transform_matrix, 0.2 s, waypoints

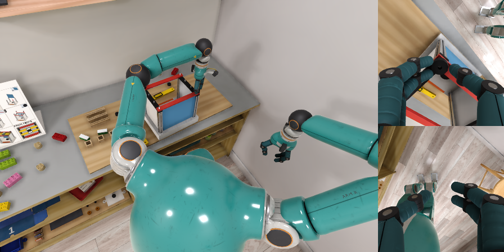R 298 -242 265, 3 1 -100, -6 -100 -1, 31, tips 0 -25 145, 12 23 147, -12 23 147. L 548 157 267, 0 0 -100, -100 -6 0, 24, tips 0 21 145, 12 -20 146, -12 -20 146. Base. Camera -240 -3 1001, 59 13 -79, 32 -94 8
right matrix: 0.998 -0.061 0.026 0.298 -0.061 -0.998 0.012 -0.242 0.025 -0.013 -1.000 0.265; gripper: 0.031; thumb: 0.000 -0.025 0.145; index: 0.012 0.023 0.147; middle: -0.012 0.023 0.147
left matrix: 0.061 -0.998 0.004 0.548 -0.998 -0.061 0.000 0.157 0.000 -0.004 -1.000 0.267; gripper: 0.024; thumb: 0.000 0.021 0.145; index: 0.012 -0.020 0.146; middle: -0.012 -0.020 0.146
base: 0.000 0.000 0.000

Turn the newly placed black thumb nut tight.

right gripper: 0.030; thumb: 0.000 -0.024 0.145; index: 0.012 0.023 0.146; middle: -0.012 0.023 0.146
left matrix: 0.549 -0.836 0.003 0.549 -0.836 -0.549 0.002 0.156 0.000 -0.004 -1.000 0.271; gripper: 0.027; thumb: 0.000 0.023 0.145; index: 0.012 -0.022 0.146; middle: -0.012 -0.022 0.146
